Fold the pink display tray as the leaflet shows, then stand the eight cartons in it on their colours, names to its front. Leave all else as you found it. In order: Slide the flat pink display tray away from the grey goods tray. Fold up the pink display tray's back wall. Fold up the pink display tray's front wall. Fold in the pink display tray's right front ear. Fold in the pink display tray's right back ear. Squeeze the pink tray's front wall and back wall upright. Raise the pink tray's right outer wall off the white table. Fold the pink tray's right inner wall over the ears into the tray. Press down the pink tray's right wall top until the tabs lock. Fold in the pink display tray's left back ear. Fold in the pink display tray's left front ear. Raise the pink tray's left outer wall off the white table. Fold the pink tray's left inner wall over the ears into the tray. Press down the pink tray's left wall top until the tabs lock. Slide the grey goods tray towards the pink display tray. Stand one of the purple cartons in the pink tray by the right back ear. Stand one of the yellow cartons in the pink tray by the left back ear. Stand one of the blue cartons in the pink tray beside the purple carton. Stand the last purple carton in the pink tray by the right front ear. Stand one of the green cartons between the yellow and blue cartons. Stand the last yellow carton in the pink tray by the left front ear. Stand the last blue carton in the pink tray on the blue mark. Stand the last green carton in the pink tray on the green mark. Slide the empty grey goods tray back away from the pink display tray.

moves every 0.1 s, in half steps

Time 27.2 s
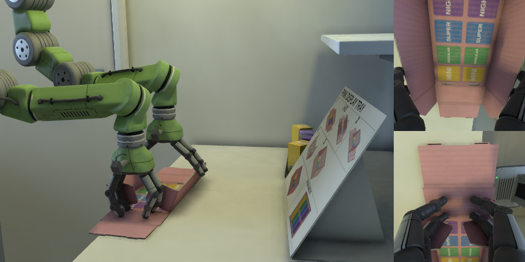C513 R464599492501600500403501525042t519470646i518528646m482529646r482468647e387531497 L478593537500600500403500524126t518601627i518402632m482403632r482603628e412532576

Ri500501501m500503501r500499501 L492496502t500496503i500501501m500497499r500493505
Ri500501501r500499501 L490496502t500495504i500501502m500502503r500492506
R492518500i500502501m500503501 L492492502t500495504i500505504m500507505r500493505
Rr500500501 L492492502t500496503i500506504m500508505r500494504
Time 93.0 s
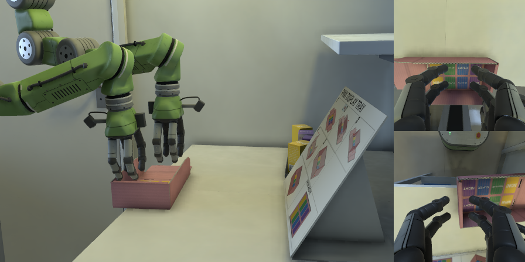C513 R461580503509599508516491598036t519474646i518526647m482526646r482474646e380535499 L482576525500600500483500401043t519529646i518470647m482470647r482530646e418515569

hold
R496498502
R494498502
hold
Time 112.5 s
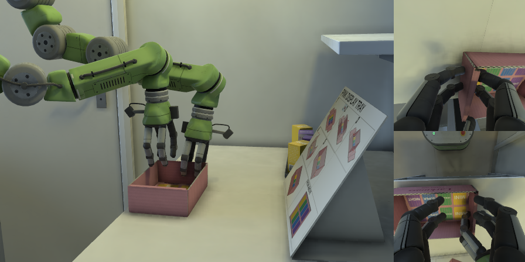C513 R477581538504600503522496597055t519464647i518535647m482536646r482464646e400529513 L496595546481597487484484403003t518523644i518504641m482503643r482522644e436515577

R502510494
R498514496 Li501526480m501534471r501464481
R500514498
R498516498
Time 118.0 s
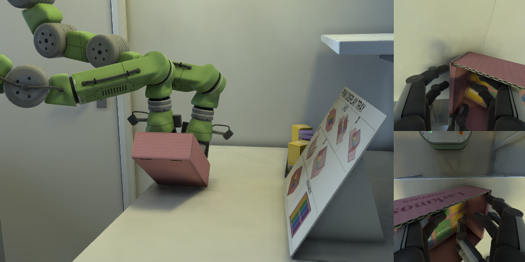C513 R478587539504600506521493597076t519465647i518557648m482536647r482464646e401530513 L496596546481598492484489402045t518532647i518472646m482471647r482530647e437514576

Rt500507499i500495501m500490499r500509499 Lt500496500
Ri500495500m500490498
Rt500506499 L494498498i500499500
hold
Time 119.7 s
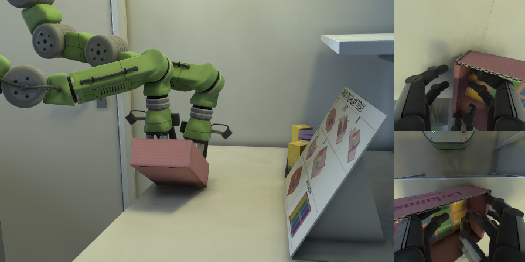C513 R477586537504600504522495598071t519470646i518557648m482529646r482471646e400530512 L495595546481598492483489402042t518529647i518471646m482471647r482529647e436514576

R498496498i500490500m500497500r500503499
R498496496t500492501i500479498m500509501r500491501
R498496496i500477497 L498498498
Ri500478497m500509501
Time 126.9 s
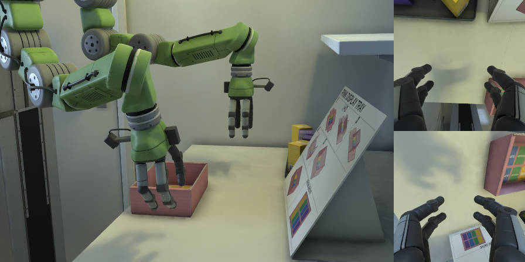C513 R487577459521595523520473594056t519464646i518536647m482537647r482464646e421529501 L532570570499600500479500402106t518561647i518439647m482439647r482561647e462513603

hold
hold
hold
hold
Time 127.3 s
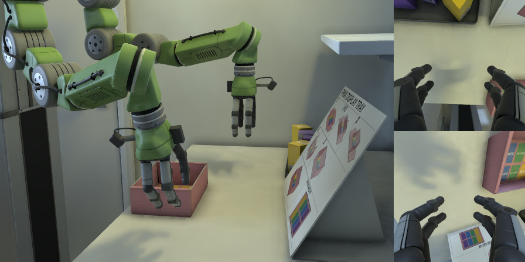C513 R487577459521595523520473594056t519464646i518536647m482537647r482464646e423529502 L533570570500600500479500402106t518561647i518439647m482439647r482561647e464513604

hold
hold
hold
hold
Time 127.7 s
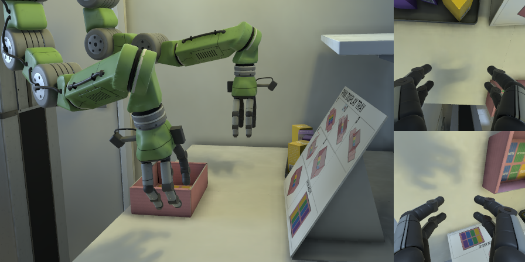C513 R488577460521595523520473594056t519464646i518536647m482537647r482464646e423529502 L534570570500600500479500402106t518561647i518439647m482439647r482561647e464513604

hold
L496496500500502500500
L504496504500514500500t500506500i500494500m500494500r500506500
L514496510500528500500t500510500i500488500m500488500r500512500
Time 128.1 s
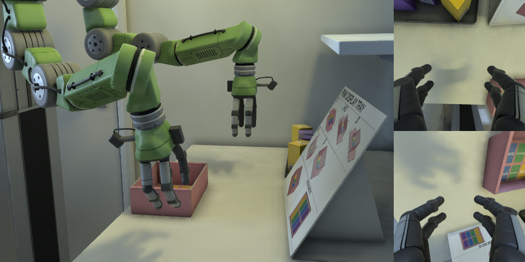C513 R487577459521595523520473594056t519464646i518536647m482537647r482464646e423529502 L534570570500600500475500403109t518562647i518438647m482438647r482562647e465513604

L531502519498546500500t500512500i500488500m500488500r500512500
L547514528498562498500i500493500
L559540536498574498500m500498500
L565562538498580498500
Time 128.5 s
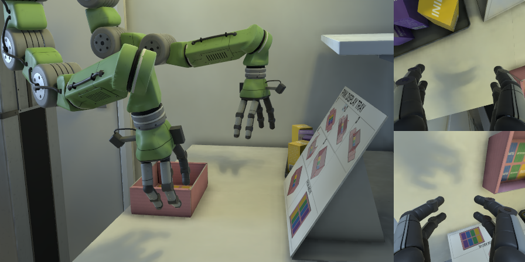C513 R488577459521595523520473594056t519464646i518536647m482537647r482464646e423529502 L543574575500600499437499423126t518574647i518426647m482425647r482575647e472514605

L559574532498578496500
L549576522498572496500
L534566513500556496500
R498498502 L522548505500540496500
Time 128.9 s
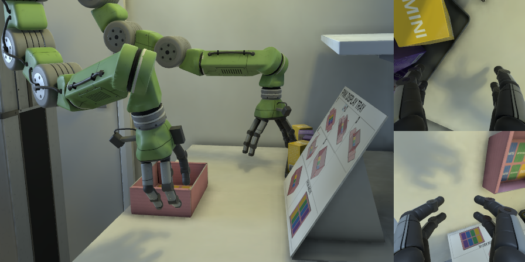C513 R488577459521595523520473594056t519464646i518536647m482537647r482464646e423529502 L555589580500600499407499464126t518575647i518426647m482426647r482574647e482516605

L508536502500522496500
L500530502
L496528502
L498524502
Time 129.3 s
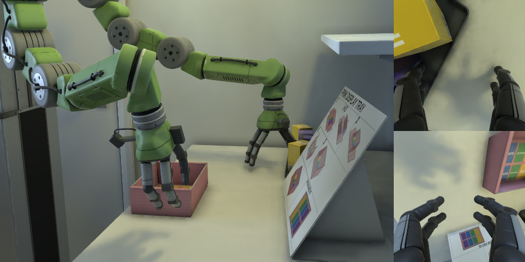C513 R488577459521595523520473594056t519464646i518536647m482537647r482464646e423529502 L556597580501600499404500474126t518575647i518426647m482426647r482574647e484517605

L498514500
hold
hold
hold
hold
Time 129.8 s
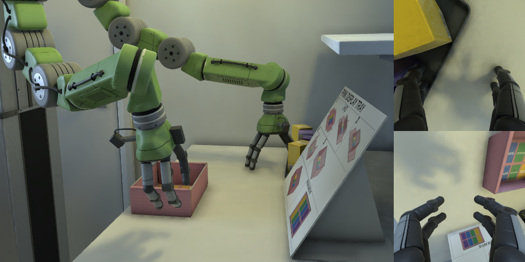C513 R488577459521595523520473594056t519464646i518536647m482537647r482464646e423529502 L556599580501600499404501473126t518575647i518426647m482426647r482574647e484517604

hold
L484498505
L468498505
L450500508
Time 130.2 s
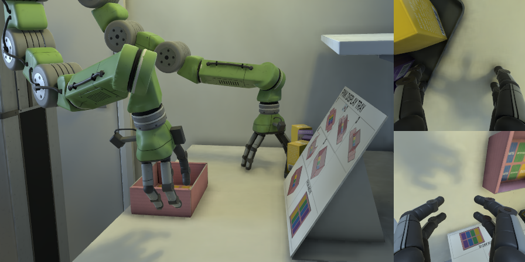C513 R488577459521595523520473594056t519464646i518536647m482537647r482464646e423529502 L552599580501600499404501473126t518575647i518426647m482424646r482574647e480520605

L436498508
L424498508m500504501e431548518
L422500511
L422500511m500505502
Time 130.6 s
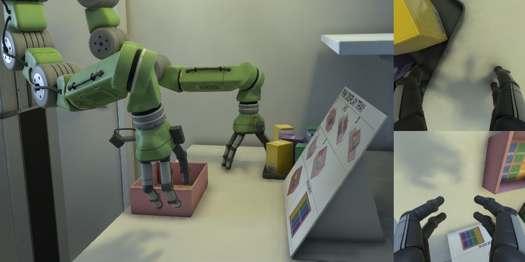C513 R488577459521595523520473594056t519464646i518536647m482537647r482464646e423529502 L537599582502600499404502474126t518575647i518426647m482424646r482574647e465530609

L422500511
L422502511m500504502
L424500508
L424500508m500505502
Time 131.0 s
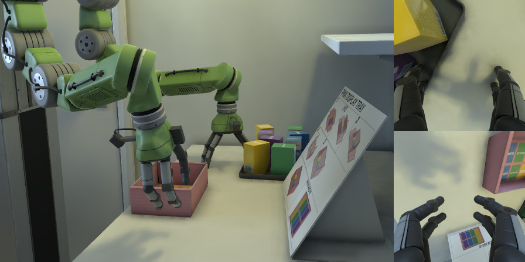C513 R488577459521595523520473594056t519464646i518536647m482537647r482464646e423529502 L520598584502600499404502473126t518575647i518426647m482425646r482574647e449535614

L422502511
L422502511m500505502
L424500508
L436492508m500506502
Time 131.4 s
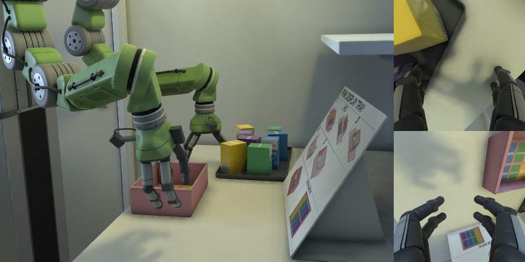C513 R488577459521595523520473594056t519464646i518536647m482537647r482464646e423529502 L504598585502600499404502474126t518575647i518426647m482426647r482574647e435537619

L452482508
L472462505m500504501
L486442502m500502500
L490422502m500497499e502480500
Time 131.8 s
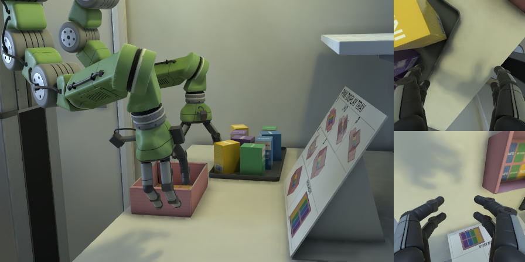C513 R488577459521595523520473594056t519464646i518536647m482537647r482464646e423529502 L499589586502600499404501473126t518574647i518426647m482431648r482574647e429534621

L488414502m500496499
L486426502m500496499
L488446502
L494472502
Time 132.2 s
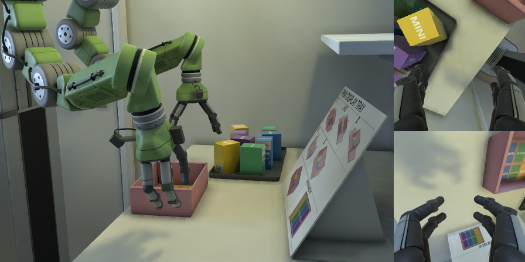C513 R488577459521595523520473594056t519464646i518536647m482537647r482464646e423529502 L496574586502600499404501473126t518574647i518426647m482427647r482574647e428529622

L498490502
hold
hold
hold
L498500502
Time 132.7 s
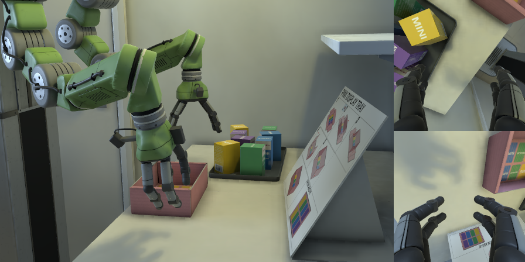C513 R488577459521595523520473594056t519464646i518536647m482537647r482464646e423529502 L496574586501600499404501473126t518574647i518426647m482426647r482574647e428528621

hold
hold
L498500502
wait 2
L506498508500504500500t500497500i500503500m500502500r500497500
L514494512500508500500t500491500i500509500m500508500r500491500
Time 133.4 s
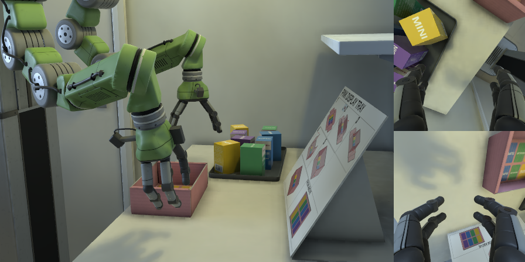C513 R488577459521595523520473594056t519464646i518536647m482537647r482464646e423529502 L497574587501600499403501475126t518573647i518428647m482428647r482572647e429528621

L521492515500512500500t500488500i500511500m500511500r500488500
L529492517500516500500t500490499i500511499m500511499r500490499
L535492523500522500500t500492499i500511499m500510499r500491499
L541490525500528500500t500494499i500511499m500511499r500490499
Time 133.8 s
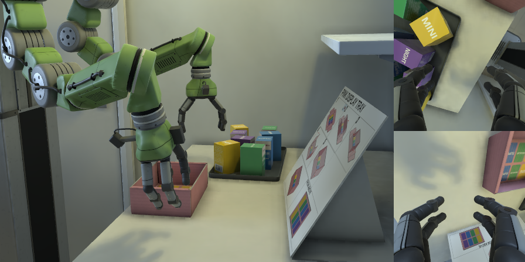C513 R488577459521595523520473594056t519464646i518536647m482537647r482464646e423529502 L504573591500600499401500489101t518559647i518443646m482442646r482559647e433528620

L547492527500528500500t500495500i500512500m500512500r500489500
L551494530502526500500t500494500i500513500m500513500r500488500
L551496534502522498500t500493500i500513500m500513500r500488500
L551498532500518498500t500492500i500511500m500512500r500488500
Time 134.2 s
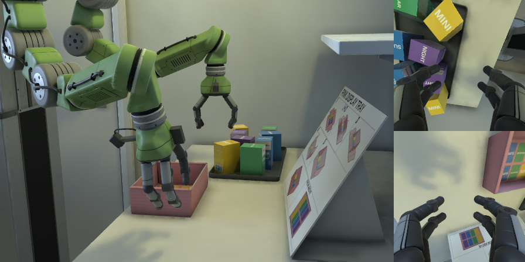C513 R488577459521595523520473594056t519464646i518536647m482537647r482464646e423529502 L515572597500600499400500508078t518552646i518457646m482457646r482545647e442528619

L549500532500516500500t500492500i500505500m500505500r500495500
Re502498500 L547500531502514500500t500491500i500504500m500504500r500495500e544506499
L539502527502512498500t500491500r500496500
L533502523500510498500t500501500i500503500m500503500r500497500
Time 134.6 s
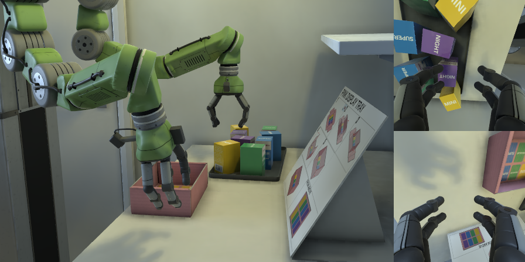C513 R488577459521595523520473594056t519464646i518536647m482537647r482464646e423529502 L525572603500600500402500518063t518541646i518462646m482462646r482539647e451529619

L527502519500508498500t500497500i500509499m500509499r500490499
L521504515500506500500t500496500i500501500m500501500r500499500
L512506512500504500500t500495500i500503500m500503500r500496500
L506504508500504498500t500497500i500496501m500496501r500504500
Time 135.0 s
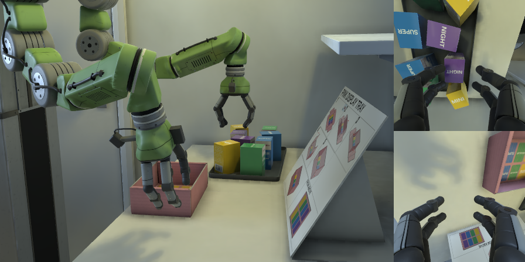C513 R488577459521595523520473594056t519464646i518536647m482537647r482464646e423528502 L529573606499600500402500522057t518539647i518466646m482466646r482535646e456528619

L502504504
Lr500503500
L498498500
hold
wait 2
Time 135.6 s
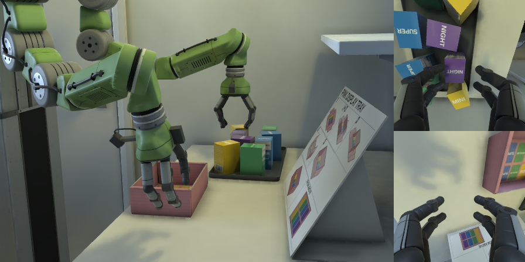C513 R488577459521595523520473594056t519464646i518536647m482537647r482464646e423528502 L530574606500600500403500523059t518538647i518463647m482463647r482537646e455529619

L506508496t500498500i500503500m500503500r500497500
L512518494500502500500t500494499i500508499m500509499r500492499
L510524496t500499500i500502500m500502500r500498500
L504524498t500500501i500499500m500499500r500501500
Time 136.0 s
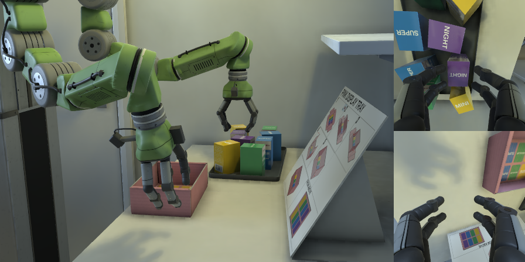C513 R488577459521595523520473594056t519464646i518536647m482537647r482464646e423528502 L532577605500600500403500524050t518534646i518468646m482468646r482532646e457530619

L498524500t500502500
L496522502
L498512502
hold
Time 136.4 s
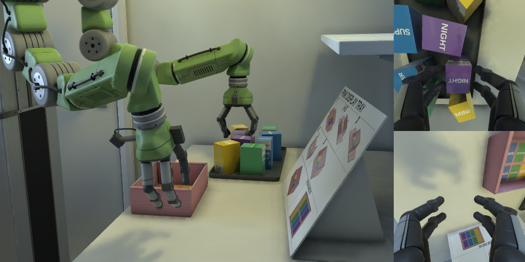C513 R488577459521595523520473594056t519464646i518536647m482537647r482464646e423528502 L532582605500600500403500524055t518536646i518465647m482465647r482535646e457532619

hold
L498500502
Lt500498500i500503500m500503500r500498500
Lt500492500i500508500m500509500r500492500
L500498500t500499500i500502500m500502500r500498500
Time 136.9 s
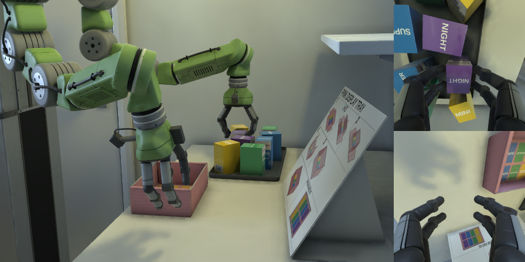C513 R488577459521595523520473594056t519464646i518536647m482537647r482464646e423528502 L532582605500600500403500524047t518532646i518469647m482469647r482532646e457532619

L502498500t500495500i500508499m500508499r500492499
Lt500493499i500511498m500511498r500489498
Li500511498m500511498
L498496502r500490498
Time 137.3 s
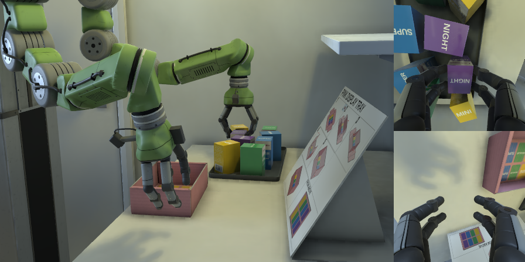C513 R488577459521595523520473594056t519464646i518536647m482537647r482464646e423528502 L532582605500600500403500524042t518530646i518472646m482472646r482529646e457531618

L498478502500502500500
L500458502500506500500
L500432500500518500500
L502414500500532500500
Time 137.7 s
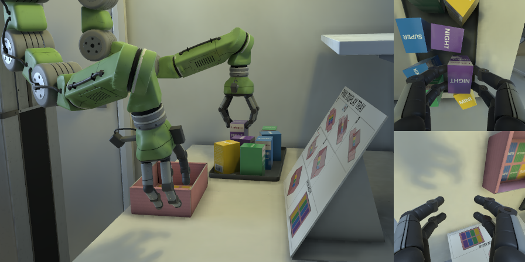C513 R488577459521595523520473594056t519464646i518536647m482537647r482464646e423528502 L533571605500600500406500533041t518530646i518472646m482472646r482529646e458528618

L508406494500552500500
L507410482500566502500
L503422456500570502500
L492438428500566500500
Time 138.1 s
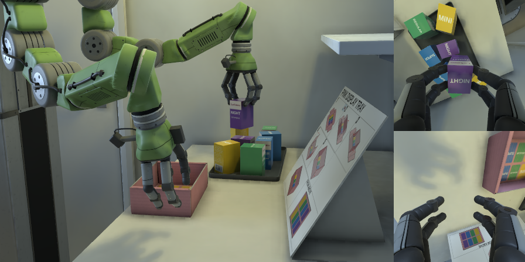C513 R488577460521595523520473594056t519464646i518536647m482537647r482464646e423528502 L534553598500600500431500572041t518530646i518472646m482472646r482529646e463518616

L477456407500556500500
L463472395500546500500
L454486389500538500500
L450498392500534500500
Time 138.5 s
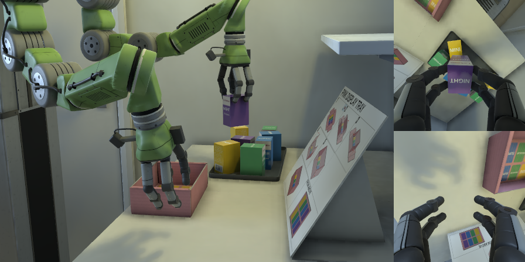C513 R488577459521595523520473594056t519464646i518536647m482537647r482464646e423528502 L526548574501600501459500591041t518530646i518472646m482472646r482529646e461513607

L449504394500530502500
L447510394498528502500
L447512396498528500500
L445516398498526500500
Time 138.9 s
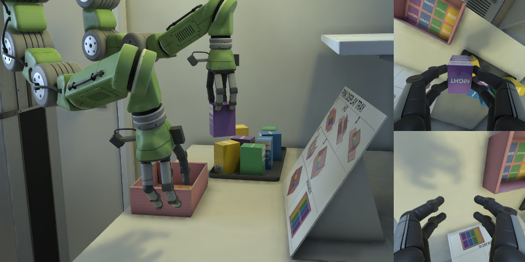C513 R488577459521595523520473594056t519464646i518536647m482537647r482464646e423528502 L515551551500600501480499598041t518530646i518472646m482472646r482529646e458513598

L445518396498524500500
L443520396498524500500
L443520398498524500500
L443522400498524500500
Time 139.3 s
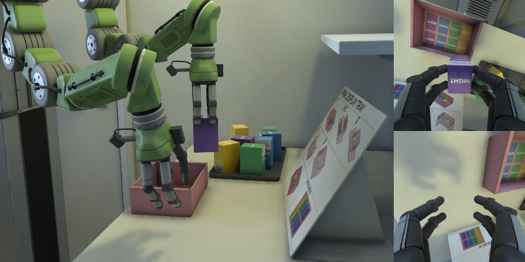C513 R488577459521595523520473594056t519464646i518536647m482537647r482464646e423528502 L503556528500600501498499600041t518530646i518472646m482472646r482529646e455514586

L445522400498522500500
L445524402498522500500
L449524410498520500500
L455522421496518500500
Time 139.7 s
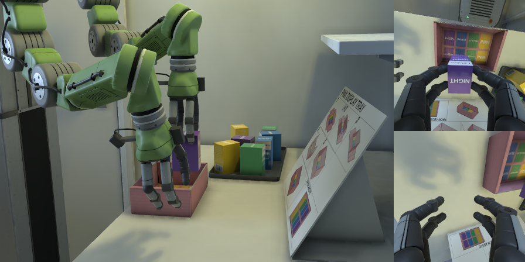C513 R488577459521595523520473594056t519464646i518536647m482537647r482464646e423529502 L491561507500600502514498599041t518530646i518472646m482472646r482529646e453512573

L466518443496512500500
L477514465498508500500
L489508484
hold
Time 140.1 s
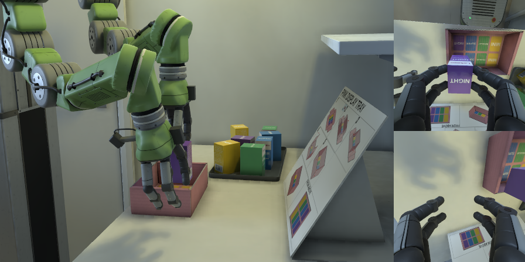C513 R488577459521595523520473594056t519464646i518536647m482537647r482464646e423529502 L487564500500600501519499598041t518530646i518472646m482472646r482529646e452511567

hold
hold
Le498466504
Le498466504
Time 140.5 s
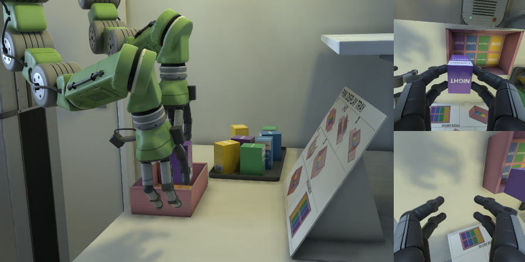C513 R488577459521595523520473594056t519464646i518536647m482537647r482464646e423529502 L488564500500600501519500598041t518530646i518472646m482472646r482529646e452510568

Re502502498 Le500472502
hold
L498498506
L494504508
